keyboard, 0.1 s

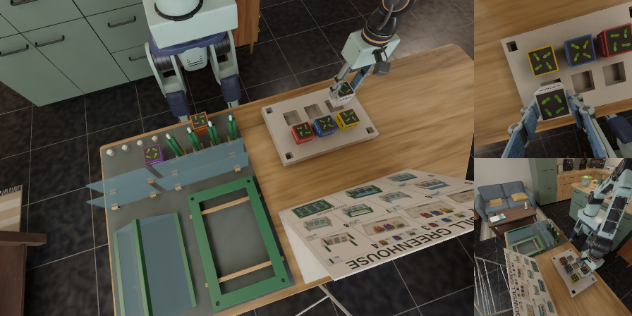R 295 561 443, 0 100 0, -95 0 -30, 50. Base. Camera 673, -4 93 37, 100 4 0

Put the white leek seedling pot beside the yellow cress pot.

> d1 f3 x10
